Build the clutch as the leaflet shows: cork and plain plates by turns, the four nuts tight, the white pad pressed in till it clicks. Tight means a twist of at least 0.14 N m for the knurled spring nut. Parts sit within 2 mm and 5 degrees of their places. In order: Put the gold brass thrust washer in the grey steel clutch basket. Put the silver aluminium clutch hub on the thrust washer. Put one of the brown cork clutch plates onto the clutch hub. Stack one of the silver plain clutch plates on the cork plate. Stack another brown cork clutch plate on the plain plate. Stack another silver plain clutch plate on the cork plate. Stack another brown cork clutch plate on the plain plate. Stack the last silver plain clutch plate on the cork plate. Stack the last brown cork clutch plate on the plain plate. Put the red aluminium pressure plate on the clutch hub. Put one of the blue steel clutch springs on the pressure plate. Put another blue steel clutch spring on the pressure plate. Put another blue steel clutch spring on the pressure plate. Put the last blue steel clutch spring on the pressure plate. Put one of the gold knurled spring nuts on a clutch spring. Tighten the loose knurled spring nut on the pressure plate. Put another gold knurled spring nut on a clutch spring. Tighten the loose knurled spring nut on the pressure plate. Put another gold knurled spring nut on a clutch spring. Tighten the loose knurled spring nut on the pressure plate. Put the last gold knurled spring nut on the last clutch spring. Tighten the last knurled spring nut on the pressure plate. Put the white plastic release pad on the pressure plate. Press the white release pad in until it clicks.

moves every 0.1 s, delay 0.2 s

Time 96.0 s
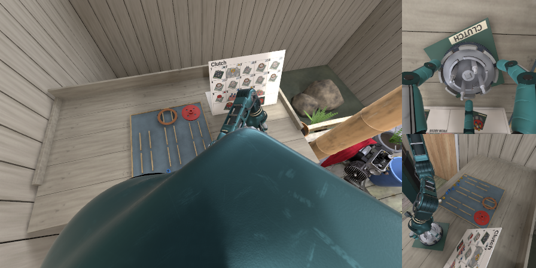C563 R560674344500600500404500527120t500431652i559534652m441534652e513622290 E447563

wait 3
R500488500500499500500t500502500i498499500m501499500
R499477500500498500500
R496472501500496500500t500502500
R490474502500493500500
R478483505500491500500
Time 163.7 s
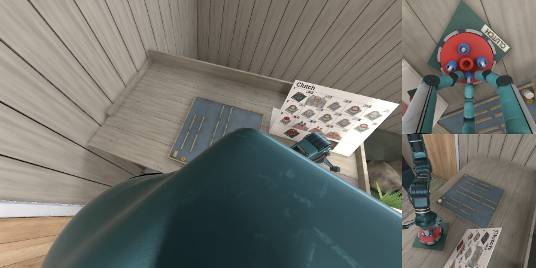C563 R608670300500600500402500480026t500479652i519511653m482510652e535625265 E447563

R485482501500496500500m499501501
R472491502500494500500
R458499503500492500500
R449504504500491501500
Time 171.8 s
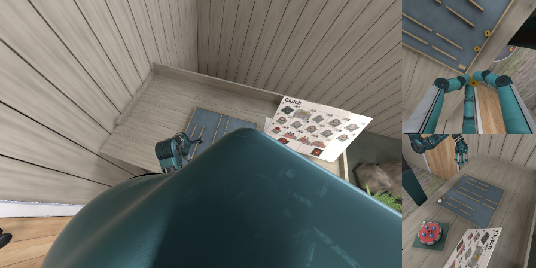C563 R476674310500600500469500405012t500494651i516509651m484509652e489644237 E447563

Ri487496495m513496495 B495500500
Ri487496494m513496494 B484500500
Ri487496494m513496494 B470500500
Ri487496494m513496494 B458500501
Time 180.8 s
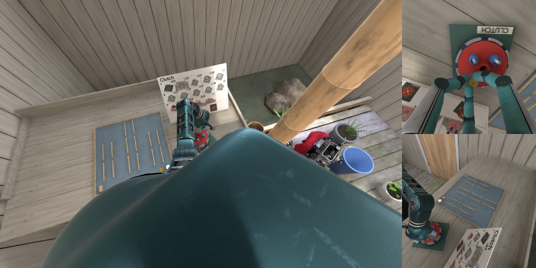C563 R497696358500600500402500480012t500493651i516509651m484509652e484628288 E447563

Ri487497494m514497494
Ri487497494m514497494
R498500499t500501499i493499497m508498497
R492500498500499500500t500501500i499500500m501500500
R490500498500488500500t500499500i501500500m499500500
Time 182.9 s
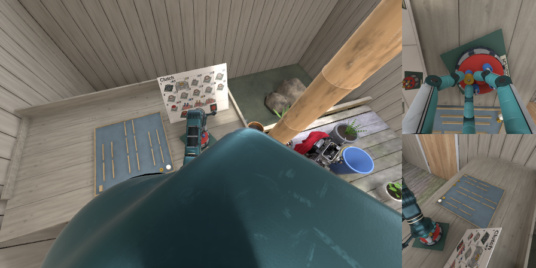C563 R494695357500600501482501402021t500482653i516509652m483510652e489637273 E447563

R500500499500512500500
R499500499500525500500m504498498
R499500500500539500500t500504498i495497498m505497498
R499500500500546500500t500505497i495497497m506497497
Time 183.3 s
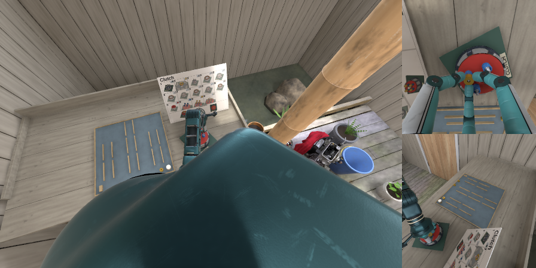C563 R494696357500600500472500404018t500483652i514508652m485509652e488637274 E447563

R500500500500547500500t500506497i494496497m506496497
R500499500500547500500t500507497i493496496m507496496
R499499500500547499500t500508497i492495496m508495496
R500499500500547499500
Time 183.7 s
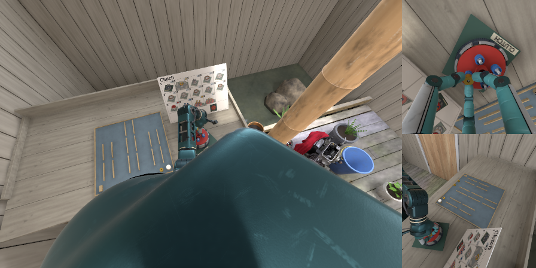C563 R494696357499600500421500439016t500483652i514508651m486508651e485633280 E447563

R500499500500547500500
R499499500499547500500
R500499500499544500500
R500499500500527500500
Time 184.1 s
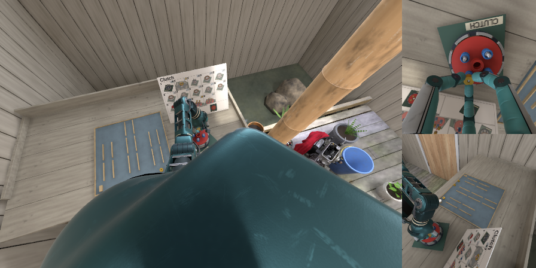C563 R494696357500600501400500505016t500484652i514508651m486508651e483625293 E447563

R500499500500510500500
Rt500506498i494496497m506496497
Rt500504498i495497498m505497498
Rt500503498i496498498m503497498
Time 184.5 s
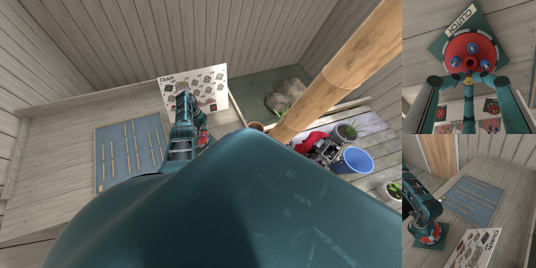C563 R494696357501600500411500546016t500484652i514508651m486508651e483615303 E447563

R500499500500499500500t500501499i499499499m501499499
R500500500500495500500t500499500i500500499m500500499
R500500500500479500500i501500500m499500500
R500500500500463500500t500498500i501501500m499501500
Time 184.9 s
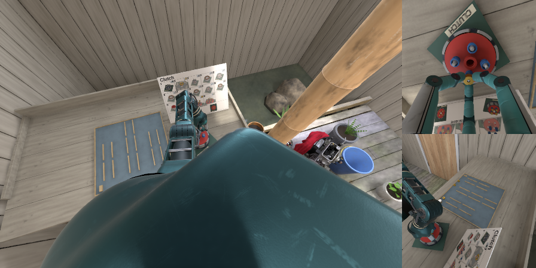C563 R494696357500600500411500545018t500483652i514508652m485509652e483615303 E447563

R500500499500455500500
R500500499500454500500
R500500499500454500500i501500500
R500500500500454500500t500499500i502501500m499501500
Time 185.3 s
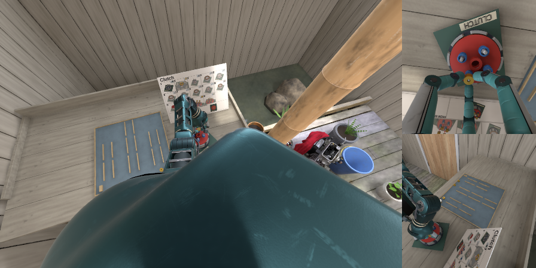C563 R494696357500600500400500500021t500481652i516509652m484509652e483625293 E447563

R500500499501454500500m498501501
R500500499501455500500i502501501
R500501499500455500500
R501500500500457500500t500499500
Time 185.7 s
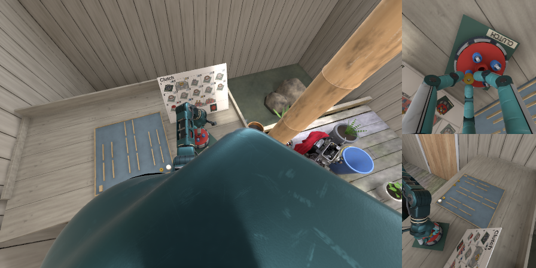C563 R494695357500600500423500436023t500480652i517510652m483510652e485634280 E447563

R501500501501473500500
R501500500
R501500500500499500500
hold
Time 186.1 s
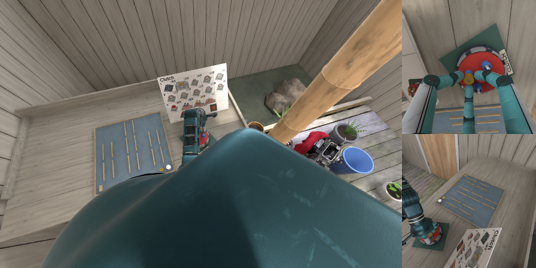C563 R494695358500600500469500405026t500479652i518511653m482510652e488637275 E447563

hold
R500500499t500502501i497498500m502499500
Rt500504501i495497500m504498500
R500500499500501500500t500504500m504497500
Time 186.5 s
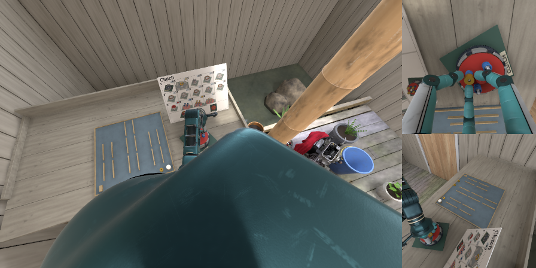C563 R495695357500600500470500404026t500479652i518511653m482510652e488637274 E447563

R499500500500503500500i497498499m503499499
R499500500500506500500t500505498i494496497m506497497
R500500500500512500500t500508496i490494494m510494495
R500500500500527500500t500508496i489494494m510494495
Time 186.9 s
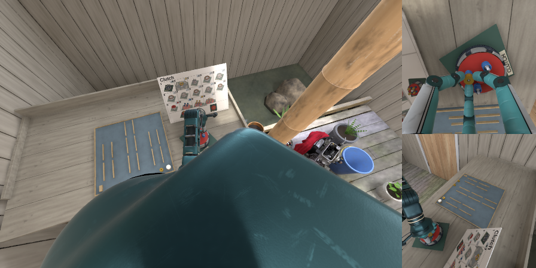C563 R494696357500600500467501406019t500482653i515509653m485509652e488637274 E447563

R499500500499543500500
R499500500500552500500
R499500500500554500500
R499500500500555500500
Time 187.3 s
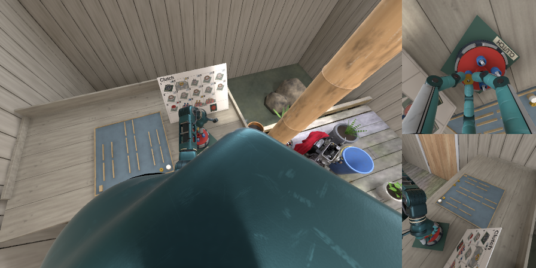C563 R494696357500600500427500431016t500483652i514508652m486508652e486635278 E447563

R500499500500555500500
R500499500499553500500
R500500500499550500500
R500499500499535500500
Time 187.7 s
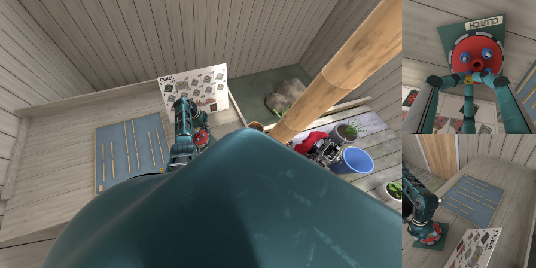C563 R494696357500600501400500506016t500483652i514508652m486508652e483626291 E447563

R500499500499515500500
hold
R500499499
hold
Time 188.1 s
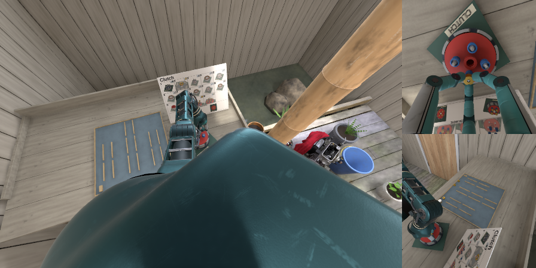C563 R494696357500600500411500546016t500483652i514508652m486508652e483615303 E447563

hold
R500500500500499500500i492495495m508495495
R500500500500495500500t500503499i496498498m504498498
R500499499500479500500t500499500i500500501m499500500
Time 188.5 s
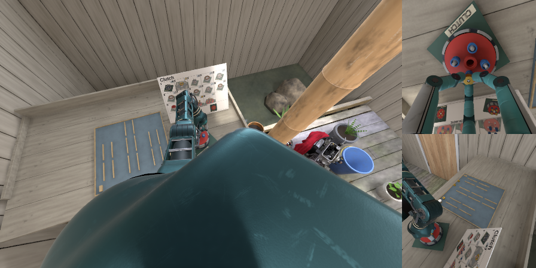C563 R494696357500600500411500546016t500483652i514508652m486508652e483615304 E447563

R499499499501463500500i501500500
R499500499501456500500t500498500i501501500m499501500
R500500500500454500500t500498500i502501499m498501500
R500500500500454500500
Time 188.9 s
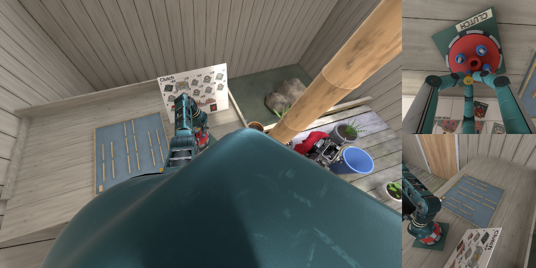C563 R494696357500600500400500509019t500481652i515509652m485509652e483622296 E447563

R500501500500454500500
R501501499501454499500i502501500m499501500
R501500499501455500500
R500500499500454500500m499501500
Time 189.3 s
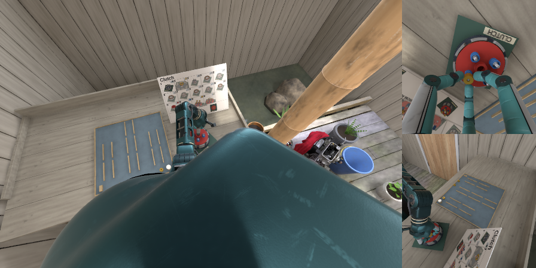C563 R494696357500600499418500443023t500479652i517510652m483510652e484632283 E447563

R501500500500457500500
R501500501501473500500t500499500
hold
hold
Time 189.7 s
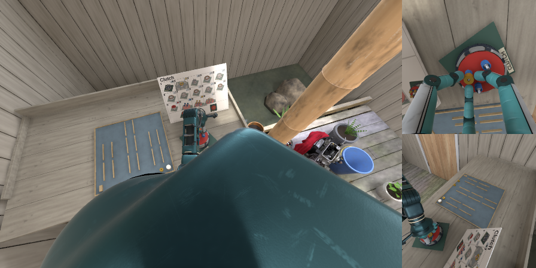C563 R494696357500600500467500405025t500479652i518510652m482510652e488636275 E447563

R500500499
hold
Rt500503500i499499500m502499500
Rt500505500i497498500m504498500
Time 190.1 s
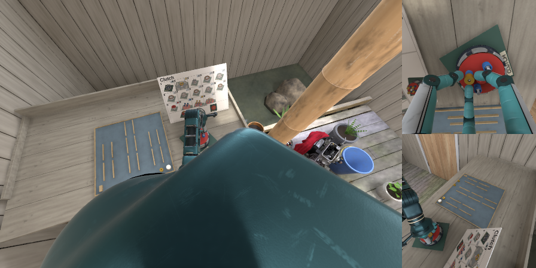C563 R494696357500600501470501404026t500479652i518510652m482511652e488637274 E447563

hold
R500500500500501500500t500504500i497498500m504498500
R500500500500503500500t500502499i499499499m502499499
R499500500500506500500t500505497i495497497m506497496
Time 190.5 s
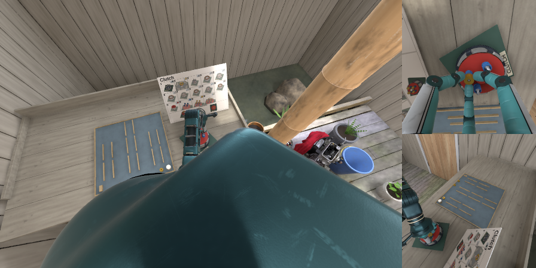C563 R494696357500600501470501405019t500482653i516509652m485509652e488637274 E447563

R499500499499512500500t500508496i491495495m510494494
R500500499499527500500i491495495
R500500500500543500500
R499500500500552500500i492495496
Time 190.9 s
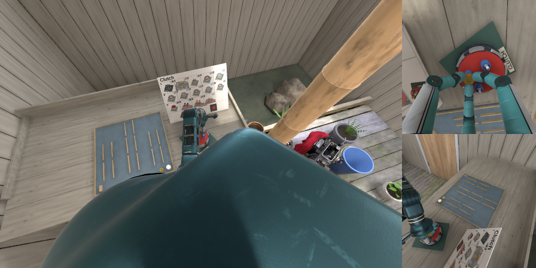C563 R494696357500600500456500410016t500483652i514508651m486508651e488636275 E447563

R499500500500554500500
R499500500500555500500m508495496
R500499500500555500500
R499499500499553500500
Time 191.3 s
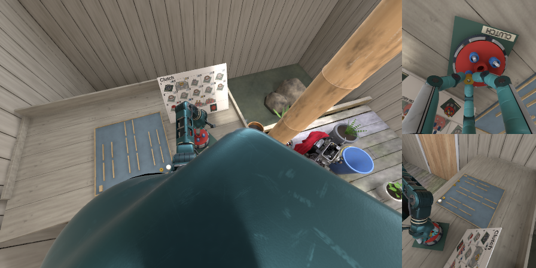C563 R494696357499600501406500466016t500483652i514508651m486508651e484631284 E447563

R499500500499550500500
R500499500499535500500
R500499499500515500500
R500499499500503500500
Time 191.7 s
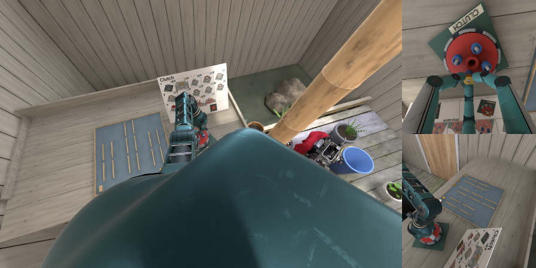C563 R494696357500600500408500540016t500484652i514508651m486508651e483618300 E447563

hold
hold
R500500500500498500500i493495497m508495496
R500500500500494500500t500503499i497498499m503498499
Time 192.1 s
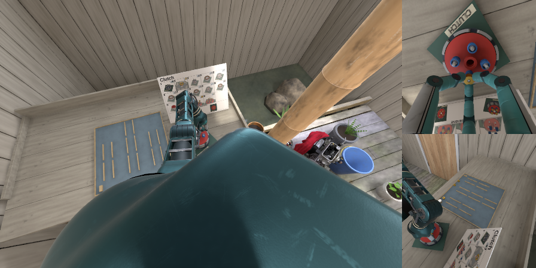C563 R494696357500600500411500546016t500484652i514508651m486508651e483615303 E447563

R499500500500479500500t500499500i500500499m499500500
R499500499500463500500t500499500i501500500
R500500499500456500500t500499500i501501500m498501500
R500500499500454500500t500499500i501501500
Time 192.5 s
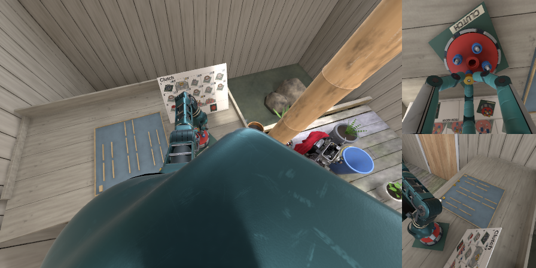C563 R494696357500600500403500525019t500482652i515509651m485509652e483618300 E447563

R500500500500454500500
R500500500501454500500i500500499
R500500500501454500500
R501500499500454500500t500499499i500500501
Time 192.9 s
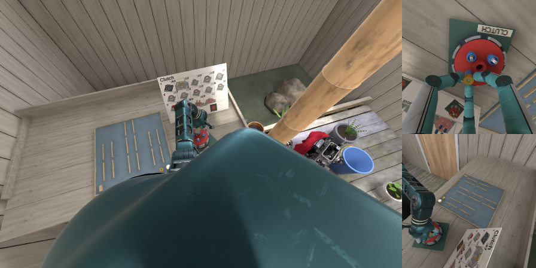C563 R494696357500600499409500458021t500481652i516509651m484509652e484630287 E447563

R501500499500454500500t500499500i500500501
R501500500501457500500
R500500500501473500500i501501500m499501500
Rt500499500
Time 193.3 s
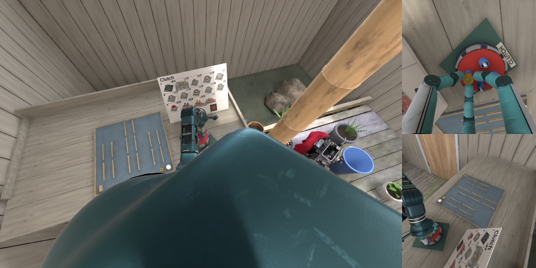C563 R494696357500600500457500410022t500480652i516509652m484509652e487636277 E447563

Ri502501501m498501501
R501500500500500500500
hold
R500500500
Rt500502500i498499500m503498500
